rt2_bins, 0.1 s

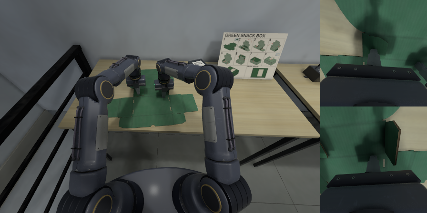R 602 -78 15, 1 0 -100, 0 -100 0, 0. L 643 87 20, 0 0 -100, 0 -100 0, 0. Base. Head -5 52. Camera 46 -6 616, 61 -5 -79, -9 -100 0

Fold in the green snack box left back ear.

0 128 128 128 128 128 128 255 128 128 144 128 128 128 255 128 128 128 128 128
